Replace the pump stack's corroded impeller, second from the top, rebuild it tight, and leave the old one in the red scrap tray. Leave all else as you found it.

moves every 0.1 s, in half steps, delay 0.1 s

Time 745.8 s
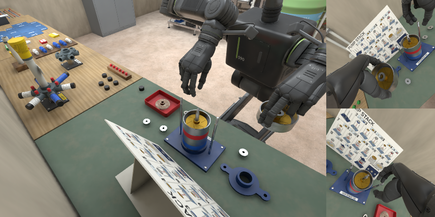C544 R522586363499600498428498431028t515525625i524568625m507568625r490540566l478539559e507547454 L571584330500600500585500552084t515502625i523401626m506404626r490457556l478458550e659567317

R495590573501508497500
R496598560502508499500
R498604553502508499500
R497602551502508499500
R496602549502508499500
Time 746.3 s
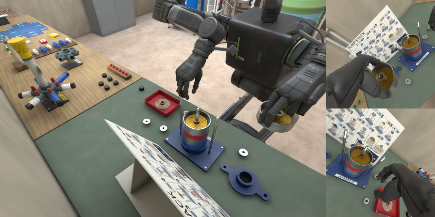C544 R520607380499600498423499436028t515525625i524568625m507568625r490540566l478539560e499556466 L571584330500600500585500552084t515502625i523401626m506404626r490457556l478458550e659568317

R497596545502508499500
R499588535502506499500
R500578526500504500500e492534501
R500560515e495528498
R499542509
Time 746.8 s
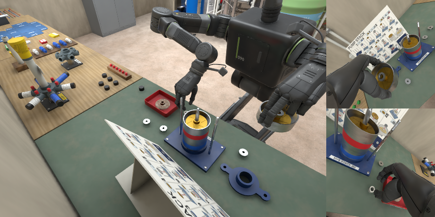C544 R520630389500600500419500441028t515525625i524568625m507568625r490540566l478539560e495567469 L571584330500600500585500552084t515502625i523401626m506404626r490457556l478458550e659568317

R500520504
hold
hold
R501510502t500498500i500502500m500503500
R503520503t500496500i500504500m500504500
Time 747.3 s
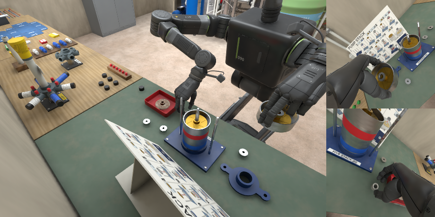C544 R519636390500600499419500441028t515525625i524568625m507568625r490540566l478539560e494570469 L571584330500600500585500552084t515502625i523401626m506404626r490457556l478458550e659568317

R503528503
R502524504
hold
R501504502
R501498502
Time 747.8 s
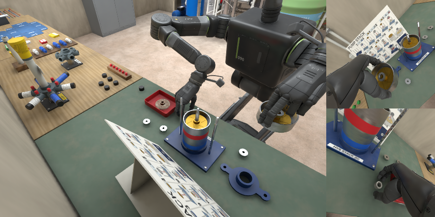C544 R520642390500600500419500441036t515521625i524572625m507572625r490540566l478539560e494573468 L571584330500600500585500552084t515502625i523401626m506404626r490457556l478458550e659568316

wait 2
Rt501507500i500495500m500495500
hold
Rt500507500i500495500m500495500
Rt500506500i500495500m500494500
Rt500505500i500495500m500495500
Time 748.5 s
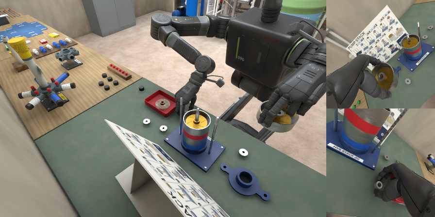C544 R520642390500600499419500441024t515528625i524567625m507567626r490540566l478539560e494573468 L571584330500600500585500552084t515502625i523401626m506404626r490457556l478458550e659568317

Rt500505500i500495500m500494500
Rt500505500i500495500m500494500
Rt500501500i500495500m500497500
Rt500505498i499499499m500498498
Rt501511496i499497498m499496497r500500498l501500498
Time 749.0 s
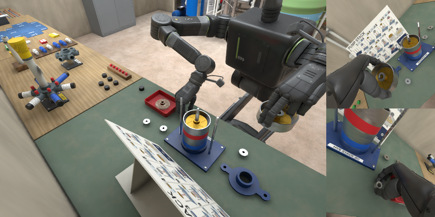C544 R520642390500600499419500441016t515530625i524561626m507561626r490540566l478539560e494573468 L571584330500600500585500552084t515502625i523401626m506404626r490457556l478458550e659568317

Rt501517495i499495498m499494497r500500497
Ri499493498l501500497
R501492502m500493497r500500497
R501480502t501513496r500500497l501500497
R500458500m500492497r500500497
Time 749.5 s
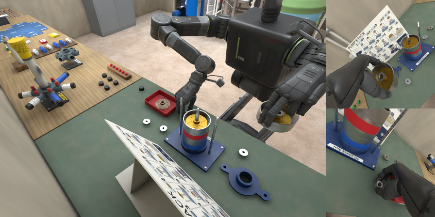C544 R520641390500600500419500441013t515534624i524562625m506561625r490540563l479539557e494573468 L571584330500600500585500552084t515502625i523401626m506404626r490457556l478458550e659568317

R501436497r500500497l500500498
R503422490500498500500r500500497l500500498
R503418481500496500500
R502412473500494500500t500513496r500501498l500501498
R503404464500494500500
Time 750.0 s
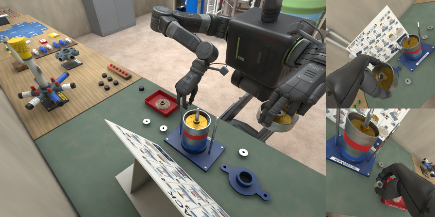C544 R520625387500600500420500440013t516534624i524562625m506561625r490540559l479539553e495565468 L571584330500600500585500552084t515502625i523401626m506404626r490457556l478458550e659568317

R503398460500494500500
R505394455500492500500m500493497r500501499l500501499
R505394455500492500500
R504396453500492500500
R505404444500492500500r499501499l500501499
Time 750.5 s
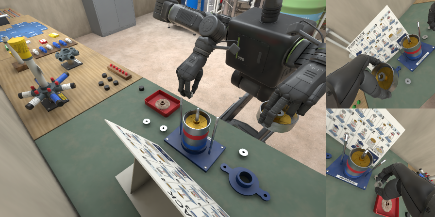C544 R521600376500600500424500435013t515534624i524562625m506561625r490541557l478541551e500554464 L571584330500600500585500552084t515502625i523401626m506404626r490457556l478458550e659568317

R505418429498490501500
R506438415498490501500
R508460408498492501500 Lt500471500i500510502m501519498
R506486415498494501500
R505512433498496501500
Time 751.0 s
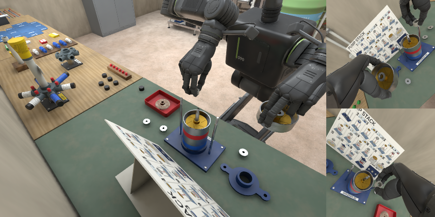C544 R522585357500600500429500429013t515534624i524562625m506561625r490542556l478542551e509547450 L571584330500600500585500552084t515502625i524401627m506404626r490457556l478458550e659568316

R503530460498496501500
R501534482
R501524497
R502512504
hold
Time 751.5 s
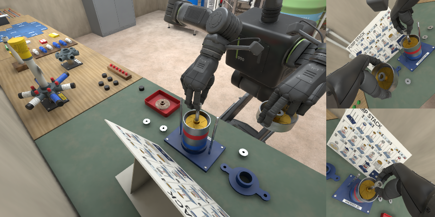C544 R523591349500600500431500428013t515534624i524562625m506561625r490542556l478542551e513551442 L571584330500600500585500552084t515502625i525401627m506404626r490457556l478458550e659568316

hold
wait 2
R502498504
R502506504
R502514504
R502528504 Lt501471500i498510502m500519498
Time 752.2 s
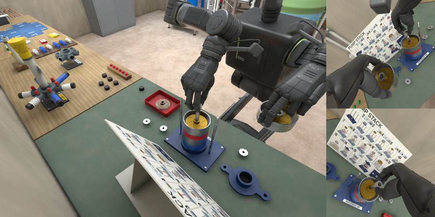C544 R523592349500600500431500428013t515534624i524562625m506561625r490542556l478542551e512551442 L571584330500600500585500552084t515502625i525401627m506404626r490457556l478458550e659568316

R502538504
R502546504
R500548504
R500540504
R501526502
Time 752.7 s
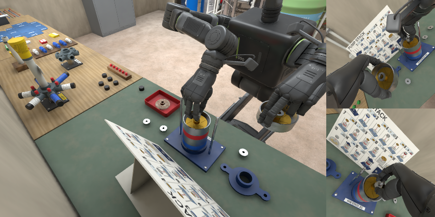C544 R523603349500600500431500428013t515533624i524562625m506561625r490542556l478542551e510556442 L571584330500600500585500552084t515502625i524401626m506404626r490457556l478458550e659568316

R501512502
hold
hold
Rt499510497i499494498m500495498r500501500
R500496504t500503499i500498499m500498499
Rt500499500i500501500m500501500r500499500
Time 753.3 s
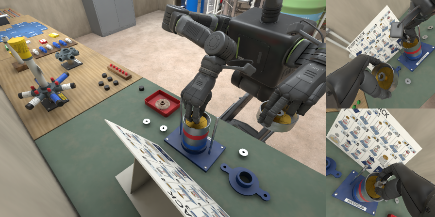C544 R523605349500600499431499428013t515533624i524561625m506561625r490542556l478542551e510558441 L571584330500600500585500552084t515502625i524401626m506404626r490457556l478458550e659568316

Rt500499500i500502500m500501500r500499500 Lt502471500i498510502
R501496502t500499500i500502500m500502500
R501494502t500498500i500503500m500503500
R501484502t500494500i500506500m500506500r500500501l500499501 L496494506
R502468504t500489500i499511500m500510500r500498503l501497503 L492494507
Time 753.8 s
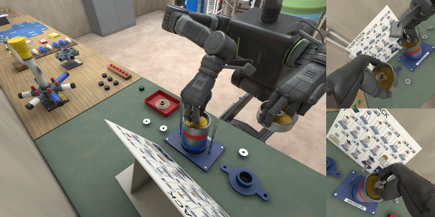C544 R523605349500600500431500428018t515531625i524564625m506564625r490542556l478542551e510557442 L571584330500600500585500552084t516502625i524401626m506404626r490457556l478458550e659568316

R502438504t500488500i499511500m500511500r500499506l500499504 L482494509500498500500
R500414504i500507500l500499503 L473494513500496500500
R494406507r500500503l501500505 L462492518500494500500
R484422513r500500502 L453492522498492501500
R462454528r500500502l501500504 L447492524498492501500
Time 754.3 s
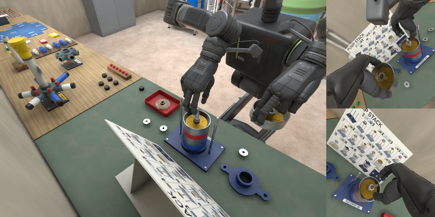C544 R523590349500600499431499428043t515518625i524576625m506576625r490540562l478539555e512551442 L566584332500600500584500554084t516502625i524401626m506404626r490457556l478458550e653564316

R439482542r500500502 L443492525500492500500
R419510555r500500502 L442490526500490500500t499471500i499510502
R412532560r500500502 L443490525500490500500
R414554559 L445490525499490503500
R422572553 L445492525501492502500
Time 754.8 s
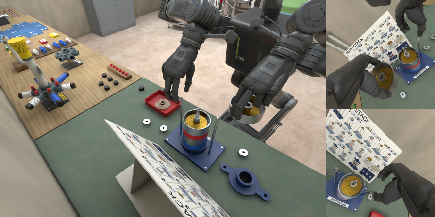C544 R507587359500600499431500428044t515517625i524576625m506576625r490540565l479539559e505552454 L552583337500600500580500560084t515502625i524401626m506404626r490457556l478458550e638557315

R431584548 L445492525500492500500
R432590545 L443492525500490500500
R434592544 L443490525498490501500
R434590544e478546546 L443490525498492501500e439476520
R438586543 L443490525500492500500e441476524
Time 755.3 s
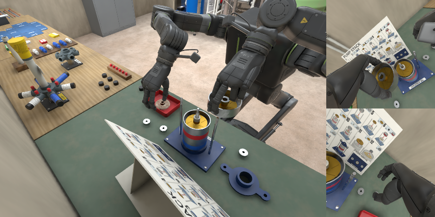C544 R489608370500600500431500428044t515517625i524576625m506576625r490540566l479539559e496564467 L538582343500600500575500566084t515502625i524401627m506404626r490457556l478458550e622551318

R443582541 L445492525501492502500e442478526
R455586533 L449502523501492502500
R467580524 L456512520498492501500
R482566514 L473524513
R493544505 L487526505
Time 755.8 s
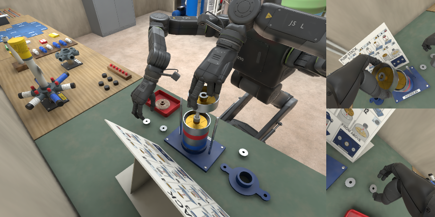C544 R476630378500600500431500428044t515517625i524576625m506576625r490540566l479539559e492575476 L524583348500600500570500571084t515502625i524401627m506404626r490457556l478458550e609547324

R501520502 L498520501
L503510501501500502500
R503498501 L504502500
hold
hold
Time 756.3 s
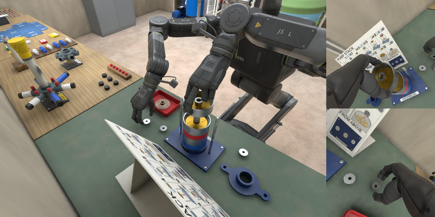C544 R475636379500600499431499428044t515517625i524576625m506576625r490540566l479539559e492578477 L523588349500600500569500572084t515502625i524401627m506404626r490457556l478458550e607549323

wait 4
R503496501 L503496503
hold
hold
R503498501
hold
R503500501
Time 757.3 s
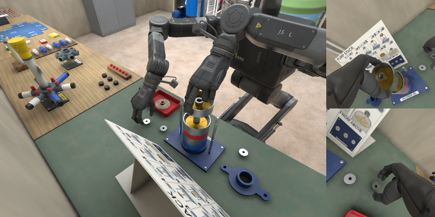C544 R475636379500600499431500428044t515517625i524576625m506576625r490540566l479539559e492578476 L523588349500600500570500572084t515502625i524401627m506404626r490457556l478458550e607549323

R501510502
R501520502 L502494499499500503500
R499526503
R499522503 L502498499499500503500
R501514502 L503506501499500503500
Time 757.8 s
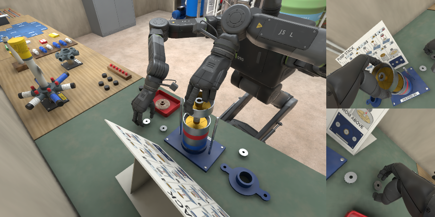C544 R475640379500600500431500428044t515517625i524576625m506576625r490540566l479539559e492580476 L523588348499600499569501572084t515502625i524401627m506404626r490457556l478458550e607549323

L503516501
L503524501
L501528502
L502532504
L502532504
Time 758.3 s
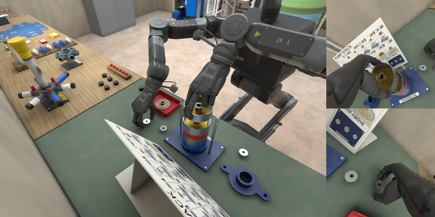C544 R475641379500600500431500428044t515517625i524576625m506576625r490540566l479539559e492581476 L523593348498600499569502572084t515502625i524401627m506404626r490457556l478458550e607552322

L504530505e497506499
L503528503e497506499
L502522504
L501516502
L501508502
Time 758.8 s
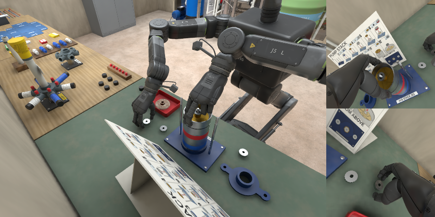C544 R475641379500600499431500428044t515517625i524576625m506576625r490540566l479539559e492581476 L523601349498600499569502572084t515502625i524401627m506404626r490457556l478458550e607554321

hold
hold
Rt500506500i500495500m500495500 L503500501t500485501i499505501m501510500
Lt501500500i500501500m500501500
Rm500495500 Lt500501500i500499500m500499500
Rt500505500i499496500m500495500 Lt500501500i500498499m500498500
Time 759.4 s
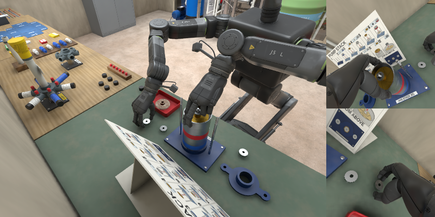C544 R475641379500600499431500428037t515521625i524573625m506573625r490540566l479539559e492581476 L523602349498600499569502572086t515503624i524401626m506404626r490457556l478458550e607555321

Rt500505500i500496500m500495500 Lt500501500m500498500
Rt500505500i500496500m500495500 Lt500502500m500498500
Rt500505500i500496500m500495500 Lt500507499i500497500m500493500r500501504l501501503
R501498502t500501500i500496500m500494500 Li500496500r500501503l500501503
Ri500496500m500500499 Li500496499m500495499r500502507l501502506
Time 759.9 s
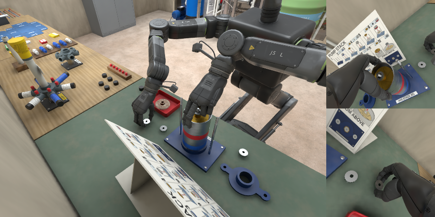C544 R475641379500600499431500428025t515527625i524567625m506566626r490540566l479539559e492581476 L523602349498600499569502572094t515508624i524399625m506399626r490458556l478459551e607555321

Rt500500499i500495500 Lr500501504l500501503
Ri500498500m500501499
Rt501511498i499497499m500494499r500500499l500500499 Li500498499m500499500r500500502l500500502
Rt501519496i499495498m500490498r500500497l500500497 Lr500500502
Rt501513497i499496498m500493498 Li500497499r500500502
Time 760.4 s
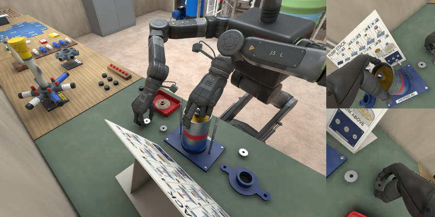C544 R475641379500600499431500428024t515526624i524564626m506565625r490540566l479539559e492581476 L523602349498600499569502572096t515512623i524396625m506394625r490459563l478460556e607555321

R503490501t501514496i499494498m500492497r500500497 L501492502r500500502l501500502
R501478502t501516496i499493498m499491497r500500497l501501498 L501480502
R502456499t501517495m499490496l501501498 L501456502r500500502
R506432500i499492498r500500497l501501498 L503430501i500501500
R513414495t501518495l500500498 L509426496i500501500
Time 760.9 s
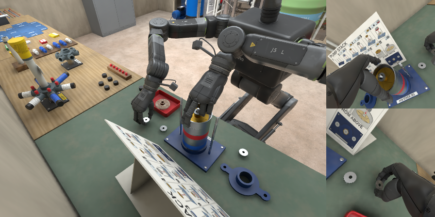C544 R475638379500600499431500428021t516528625i524564625m506565626r490540561l479540555e492579476 L523599349498600499569502572096t515512623i524393624m506394625r490459566l479460559e607554321

R521408489t501519494m500489496r500501497l500500498 L519444484
R530406483t501521493i498491497m500488495l500500498 L534484467
R535400479t501523493i498490497m500487495r500501498l500501498 L545522451e555520475
R538394476r500501498 L556552442501500497500
R540390475l500501499 L563564438
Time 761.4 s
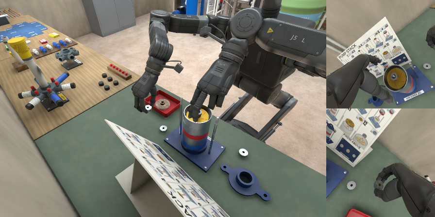C544 R480616376500600499431499428021t516528624i524564625m506564625r490541558l479541552e494569474 L528590343498600499569502572096t515512623i524395624m506393625r490459566l479460559e614552320

R543392474 L566568434
R549396471t502523492r499501499 L565570432
R559410465 L562568436e585548485
R571422458 L562568436499500498500
R585446450e540458434 L561566438
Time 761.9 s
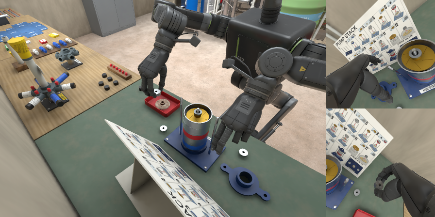C544 R491591369500600500431500428021t516528624i524564625m507564626r490542556l478542551e499556465 L543607327499600500570501572096t515512623i524395624m506393625r490459566l479460559e635565313

R592468445e543466431 L559564439
R595484442e546474427 L552566448
R593492443 L540568460
R582504452 L523562478499500498500
R567520462 L511548491
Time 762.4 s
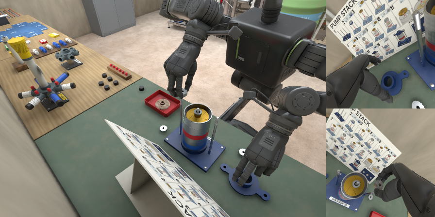C544 R513584355500600500431500428021t516529624i524564625m507565626r490542556l478542551e509548449 L557624313499600500570501572096t515512623i524395624m506393625r490459566l479460559e652575313

R542530476 L504528498500500500500
R520532490 L501512502
R506526500
Rt501522493m499486494r500501500
hold
